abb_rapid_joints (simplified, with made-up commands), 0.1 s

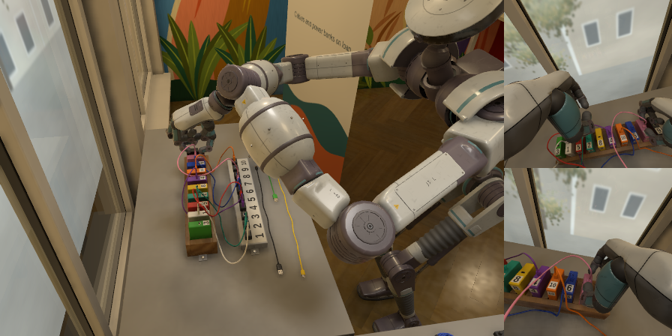R joints 93 47 -60 105 46 -66 70, 842 -144 112, 12 36 -93, 98 -17 6, 11, tips 24 36 134, 26 80 135, 8 55 91. L joints 106 30 -56 100 48 -88 69, 847 21 268, 8 -28 -96, -99 -14 -4, 0, tips 25 -44 132, 27 -73 134, 8 -54 90. Torso joints 370. Base. Camera 811 942 880, -12 -78 -61, -99 15 0
T_ROB_R: MoveAbsJ [92.7,46.7,-59.6,104.8,45.7,-65.8,70.3], v10, fine, tool0;
T_ROB_R: g_MoveTo 11.1;
T_ROB_R: Set_thumb [24.5,36.2,133.8];
T_ROB_R: Set_index [26.2,80.4,135.0];
T_ROB_R: Set_middle [8.5,55.0,91.4];
T_ROB_L: MoveAbsJ [105.7,29.9,-55.9,100.0,47.6,-87.7,69.4], v10, fine, tool0;
T_ROB_L: g_MoveTo 0.0;
T_ROB_L: Set_thumb [24.6,-43.5,131.9];
T_ROB_L: Set_index [27.0,-72.8,133.9];
T_ROB_L: Set_middle [8.4,-54.2,90.4];
Set_torso [369.7];
Set_base [0.0,0.0,0.0];

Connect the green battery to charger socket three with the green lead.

T_ROB_R: MoveAbsJ [94.1,47.6,-58.3,105.4,47.9,-67.4,69.2], v150, fine, tool0;
T_ROB_R: g_MoveTo 9.9;
T_ROB_R: Set_thumb [24.4,36.9,132.9];
T_ROB_R: Set_index [26.5,79.6,134.8];
T_ROB_R: Set_middle [8.4,55.5,92.2];
T_ROB_L: MoveAbsJ [105.0,29.1,-57.2,106.0,46.7,-93.0,72.7], v300, fine, tool0;
T_ROB_L: g_MoveTo 4.2;
T_ROB_L: Set_thumb [24.1,-40.4,133.8];
T_ROB_L: Set_index [26.5,-76.2,135.9];
T_ROB_L: Set_middle [8.6,-54.2,93.3];
